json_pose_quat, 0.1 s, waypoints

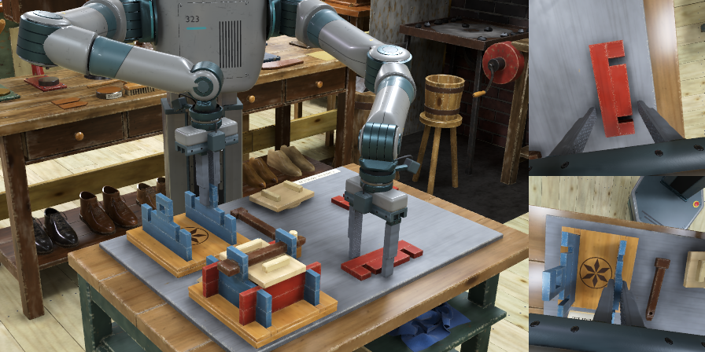R 589 -100 110, 0 1 -100, -42 91 1, 12. L 791 197 28, 0 0 -100, 92 38 0, 84. Base. Camera 1963 -327 740, -89 23 -38, 24 97 1
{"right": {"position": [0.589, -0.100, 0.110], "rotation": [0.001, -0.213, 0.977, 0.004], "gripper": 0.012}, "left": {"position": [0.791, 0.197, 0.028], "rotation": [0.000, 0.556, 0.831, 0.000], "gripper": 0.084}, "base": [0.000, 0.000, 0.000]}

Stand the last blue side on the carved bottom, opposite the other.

{"right": {"rotation": [0.000, -0.213, 0.977, 0.007], "gripper": 0.036}, "left": {"rotation": [0.001, 0.552, 0.834, -0.003], "gripper": 0.044}}
